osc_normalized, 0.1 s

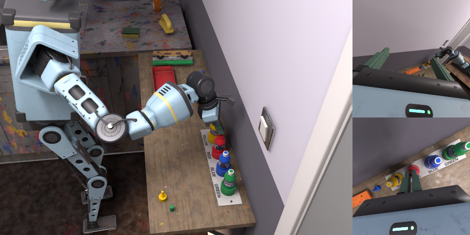R 539 -482 1040, 36 -14 -92, -36 -93 0, 6. L 472 210 1313, 68 -73 -11, -72 -68 13, 110. Base. Camera 178 -1293 1898, 18 72 -68, 97 -24 0

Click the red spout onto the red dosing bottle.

[0.001, 0.000, -0.007, 0.000, 0.000, 0.000, 0.99, 0.000, 0.000, 0.000, 0.000, 0.000, 0.000, -1.00, 0.000, 0.000, 0.000]
